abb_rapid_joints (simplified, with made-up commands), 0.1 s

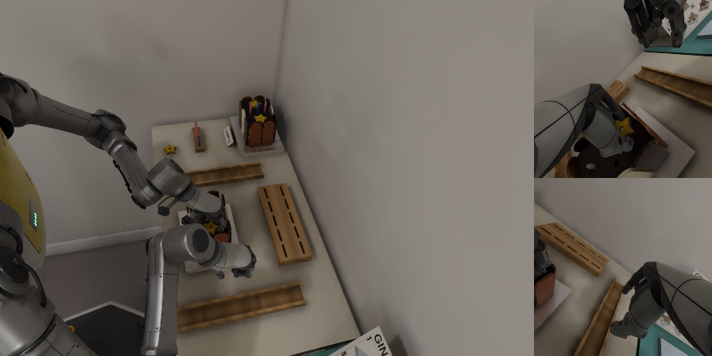R joints 18 37 -45 132 4 -100 69, 509 -199 189, 0 0 -100, 98 -21 0, 38, tips 12 13 134, 16 88 135, 7 47 80, -11 43 71. L joints 33 27 -67 118 12 -78 56, 504 -17 136, -2 -2 -100, -88 48 1, 22, tips 14 -25 134, 16 -78 135, 7 -49 68, -11 -47 60. Torso joints 929. Base. Camera 314 -623 1105, 34 56 -75, 90 -44 8
T_ROB_R: MoveAbsJ [17.9,36.9,-44.9,132.2,4.5,-100.1,69.0], v10, fine, tool0;
T_ROB_R: g_MoveTo 38.0;
T_ROB_R: Set_thumb [12.5,13.4,134.2];
T_ROB_R: Set_index [16.2,88.3,135.1];
T_ROB_R: Set_middle [7.0,47.0,80.3];
T_ROB_R: Set_ring [-11.0,43.5,71.0];
T_ROB_L: MoveAbsJ [33.4,27.1,-66.8,118.2,12.2,-78.0,55.6], v10, fine, tool0;
T_ROB_L: g_MoveTo 22.4;
T_ROB_L: Set_thumb [14.4,-24.7,133.7];
T_ROB_L: Set_index [16.3,-77.7,134.8];
T_ROB_L: Set_middle [7.1,-48.8,67.7];
T_ROB_L: Set_ring [-11.4,-47.0,60.3];
Set_torso [928.6];
Set_base [0.0,0.0,0.0];

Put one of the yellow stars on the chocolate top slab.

T_ROB_R: Set_thumb [12.7,13.3,134.2];
T_ROB_R: Set_index [16.3,88.8,135.1];
T_ROB_R: Set_middle [6.2,47.0,79.8];
T_ROB_R: Set_ring [-11.0,43.7,71.1];
T_ROB_L: MoveAbsJ [33.8,27.0,-66.5,118.7,12.7,-78.8,55.6], v20, fine, tool0;
T_ROB_L: Set_thumb [13.8,-24.7,133.7];
T_ROB_L: Set_index [16.3,-76.7,134.8];
T_ROB_L: Set_middle [7.1,-48.8,66.9];
T_ROB_L: Set_ring [-11.4,-47.0,60.4];
Set_base [-0.1,-0.1,0.0];
